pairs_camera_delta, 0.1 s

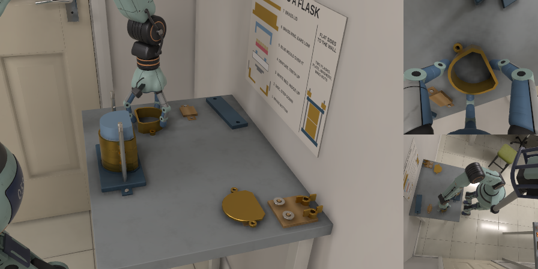R -144 -53 1176, -3 85 53, -73 -38 57, 81, tips 0 -51 147, 42 23 147, -42 23 147. Base. Camera 605, 3 -85 -53

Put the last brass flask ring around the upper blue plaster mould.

position x=+0 y=-1 z=-1 grip=-18 thumb thumb_x=+0 thumb_y=+15 thumb_z=-2 index index_x=-24 index_y=-12 index_z=-6 middle middle_x=+24 middle_y=-12 middle_z=-6
